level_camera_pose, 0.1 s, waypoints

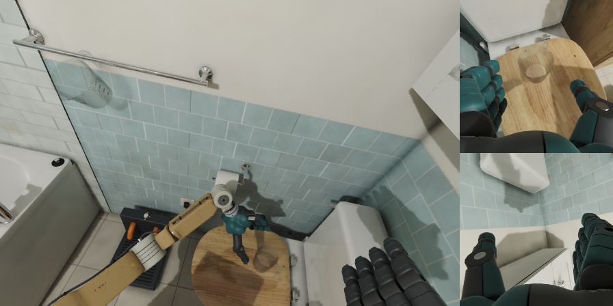R 345 355 53, 57 47 67, -69 -16 71, 156, tips 0 -96 181, 43 93 184, 14 93 184, -14 93 184, -43 93 184. L 237 908 388, 60 74 -31, -45 -1 -89, 132, tips 0 80 180, 43 -77 183, 14 -77 183, -14 -77 183, -43 -77 183. Camera 1067, 11 71 70, 99 -15 0
R586589263557547567431484571156t500500500i500500500m500500500r500500500l500500500 L559727347560574469455499411132t500500500i500500500m500500500r500500500l500500500

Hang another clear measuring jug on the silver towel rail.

R586589263558547567431484571156 L561729346560574470454500411132t500501500i500499500m500499500r500499500l500499500
